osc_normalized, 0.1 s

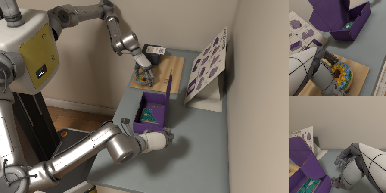R 682 -167 929, -8 79 -61, 99 14 5, 39, tips 14 23 134, 25 79 135, 6 78 135, -11 79 131. L 518 271 824, 2 -1 -100, -86 50 -2, 92, tips 10 3 133, 25 -110 136, 7 -100 135, -11 -44 72. Base. Camera 773 -782 1689, -17 72 -68, 97 22 -1

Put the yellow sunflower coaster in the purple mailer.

[0.000, 0.000, 0.000, 0.000, 0.000, 0.000, 0.24, 0.000, 0.000, 0.000, 0.000, 0.000, 0.000, 0.000, 0.000, 0.000, 0.000, 0.000, 0.000, 0.000, 0.000, 0.000, 0.000, 0.000, 0.000, -0.42, 0.003, -0.047, 0.000, 0.000, 0.021, 0.005, 0.000, 0.017, 0.000, 0.000, 0.000, -0.006, 0.000, 0.000, 0.000]
